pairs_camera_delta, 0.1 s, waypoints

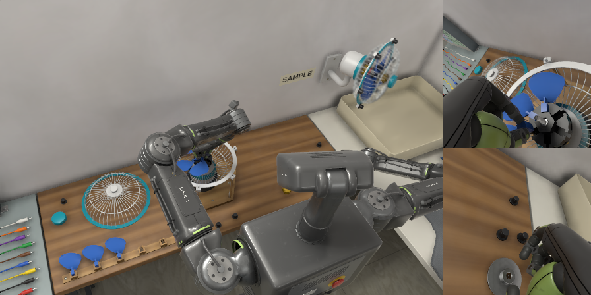R 456 92 1536, -6 65 75, -1 -76 65, 22, tips 16 21 107, 17 73 107, 6 44 74, -10 40 66, -22 39 60. L -64 26 1344, -5 65 76, 99 12 -3, 0, tips 15 -38 124, 16 -58 125, 7 -45 63, -11 -42 56, -22 -42 51. Base. Camera 1222, 6 -65 -76

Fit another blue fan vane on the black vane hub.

R: position x=+0 y=+0 z=-1 rotation rx=+0.1 ry=-0.5 rz=-0.3 grip=+1 thumb thumb_x=+0 thumb_y=+0 thumb_z=+0 index index_x=-1 index_y=+0 index_z=+0 middle middle_x=+0 middle_y=+0 middle_z=+0 ring ring_x=+0 ring_y=+0 ring_z=+0 little little_x=+0 little_y=+0 little_z=+0 | L: position x=+0 y=-1 z=+1 rotation rx=-0.2 ry=-3.0 rz=-2.0 thumb thumb_x=+2 thumb_y=-14 thumb_z=-5 index index_x=+2 index_y=+13 index_z=-5 middle middle_x=+0 middle_y=+1 middle_z=+1 ring ring_x=+0 ring_y=+0 ring_z=+0 little little_x=+1 little_y=+1 little_z=+1 | base forward=+0 left=-1 turn_left=+0.0
